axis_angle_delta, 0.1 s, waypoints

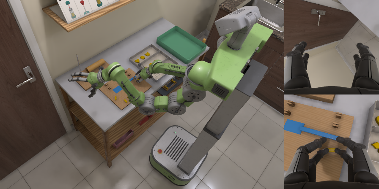R 554 21 902, 57 11 -81, 19 -98 0, 25, tips 18 -20 146, 18 20 147, -18 16 148, -18 -16 148. L 591 493 1218, 66 38 -65, -58 -29 -76, 126, tips 18 74 147, 18 -74 147, -18 -74 147, -18 74 147. Base. Camera -69 919 2190, 31 -50 -81, -78 -62 8

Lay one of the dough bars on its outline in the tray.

right position: 0.1 0.0 1.2; rotation: -0.05 -0.76 -0.65 0.8; gripper: 2.4; index: 0.0 0.0 0.0; middle: 0.0 -0.6 -0.2; ring: 0.0 0.6 -0.2
left position: 0.0 0.0 0.0; rotation: -0.23 0.17 -0.96 0.7
base: 0.0 0.1 0.0
